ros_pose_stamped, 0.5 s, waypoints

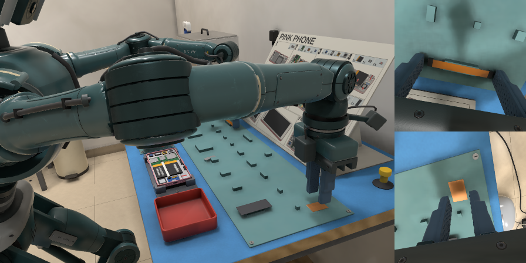R 550 -361 37, 0 0 -100, -5 -100 0, 25. L 573 94 18, 0 0 -100, 0 100 0, 91. Base. Camera 222 -735 376, 26 88 -40, 95 -31 -9
right_pose: {position: {x: 0.5501, y: -0.3605, z: 0.0369}, orientation: {x: 1.000, y: -0.026, z: 0.001, w: 0.002}}
right_gripper: {position: 0.0250}
left_pose: {position: {x: 0.5734, y: 0.0943, z: 0.0180}, orientation: {x: -0.002, y: -1.000, z: 0.002, w: 0.001}}
left_gripper: {position: 0.0912}
base: {forward: 0.0000, left: 0.0000, turn_left: 0.000}

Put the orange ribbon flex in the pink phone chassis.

right_pose: {position: {x: 0.5499, y: -0.3603, z: 0.0366}, orientation: {x: 1.000, y: -0.026, z: 0.001, w: 0.002}}
left_pose: {position: {x: 0.5732, y: 0.0946, z: 0.0173}, orientation: {x: -0.002, y: -1.000, z: 0.002, w: 0.001}}
left_gripper: {position: 0.0834}
base: {forward: -0.0002, left: 0.0000, turn_left: 0.000}
